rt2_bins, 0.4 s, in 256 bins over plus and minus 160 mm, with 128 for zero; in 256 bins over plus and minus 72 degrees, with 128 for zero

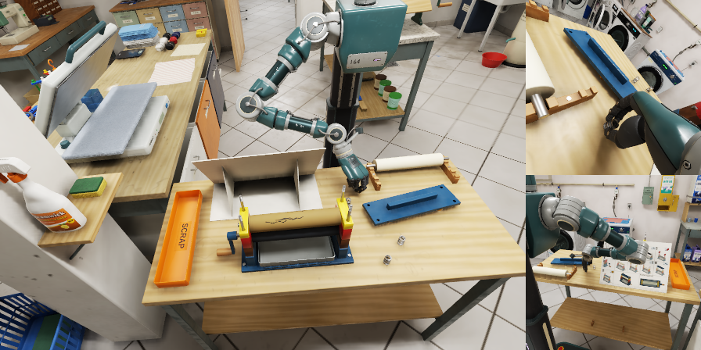R 395 -27 847, 4 4 -100, 82 57 5, 9, tips 16 35 124, 24 59 125, 6 59 126, -10 43 56, -22 42 51. Base. Camera 1090 -277 1630, -70 -10 -71, -4 99 -10

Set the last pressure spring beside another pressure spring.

0 128 128 122 128 128 128 255 128 129 128 127 128 128 128 128 128 128 128 128 128 128 128 128 128 128
